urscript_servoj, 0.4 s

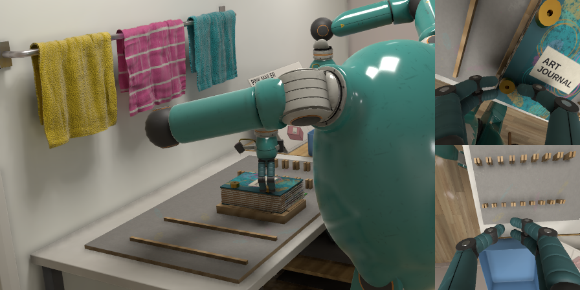R joints 109 74 -98 103 -71 78 -154, 456 -266 224, 0 1 -100, 94 34 0, 8, tips 0 -13 145, 12 13 147, -12 12 146. L joints 71 51 -68 133 -103 93 48, 293 114 93, -1 1 -100, 69 -73 -1, 28, tips 0 23 129, 12 -22 130, -12 -22 131. Torso joints 483. Base. Camera -927 1153 655, 78 -57 -26, -60 -80 -7
servoj([1.9088, 1.2991, -1.7025, 1.7900, -1.2404, 1.3645, -2.6883]) # right
rq_move(238) # right
set_thumb([0.000, -0.013, 0.145]) # right
set_index([0.012, 0.013, 0.147]) # right
set_middle([-0.012, 0.012, 0.146]) # right
servoj([1.2462, 0.8862, -1.1832, 2.3168, -1.7962, 1.6228, 0.8428]) # left
rq_move(198) # left
set_thumb([0.000, 0.023, 0.129]) # left
set_index([0.012, -0.022, 0.130]) # left
set_middle([-0.012, -0.022, 0.131]) # left
set_torso([0.483])
set_base([0.000, 0.000, 0.0000])

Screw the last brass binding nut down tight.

rq_move(237) # right
set_thumb([0.000, -0.014, 0.145]) # right
set_index([0.012, 0.012, 0.147]) # right
set_middle([-0.012, 0.012, 0.147]) # right
servoj([1.1726, 0.8531, -1.0992, 2.3089, -1.8169, 1.7000, 1.7823]) # left
rq_move(197) # left
set_base([0.000, 0.000, 0.0003])
